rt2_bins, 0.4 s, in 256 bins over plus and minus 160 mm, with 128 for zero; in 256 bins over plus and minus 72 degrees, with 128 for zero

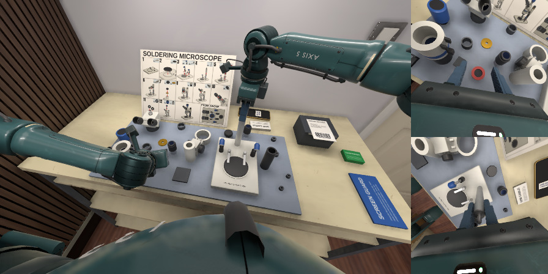R 531 -39 1025, 0 2 -100, 98 -20 -1, 22. L 397 240 917, 67 24 -71, 34 -94 0, 56. Base. Head 10 46. Camera 109 14 1343, 68 12 -72, 17 -99 0

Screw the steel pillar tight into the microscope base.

0 129 128 128 128 126 128 175 128 128 128 128 128 128 124 128 128 128 128 128
